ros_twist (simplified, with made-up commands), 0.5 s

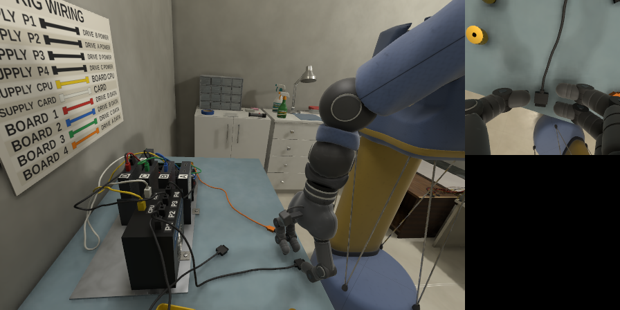R 457 -698 821, 2 -5 -100, -95 -30 -1, 34, tips 0 -29 159, 15 28 160, -15 28 160. Base. Camera 787 -902 1231, -91 9 -41, 7 100 7

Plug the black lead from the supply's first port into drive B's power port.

twist: {linear: {x: 0.002, y: -0.001, z: -0.030}, angular: {x: 0.00, y: 0.00, z: 0.00}}
gripper: {position: 0.034}
thumb: {thumb_x: 0.000, thumb_y: 0.000, thumb_z: 0.000}
index: {index_x: 0.000, index_y: 0.000, index_z: 0.000}
middle: {middle_x: 0.000, middle_y: 0.000, middle_z: 0.000}
cmd_vel: {linear: {x: 0.000, y: 0.000}, angular: {z: 0.000}}
